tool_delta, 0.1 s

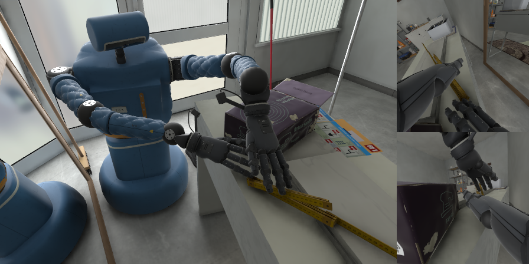R 119 509 604, 79 58 18, 45 -36 -81, 28, tips 58 103 74, 33 143 96, 6 153 101, -22 145 97. L 121 451 490, -22 98 -3, -44 -7 90, 27, tips 58 -103 74, 33 -140 100, 6 -153 102, -22 -144 97. Camera 1264, -1 57 82, 100 2 0

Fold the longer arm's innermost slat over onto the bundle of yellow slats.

R500499501500500501500t500500500i500500500m500501500r500500501 L494504487499486505499t500500500i500501500m500500500r500500500
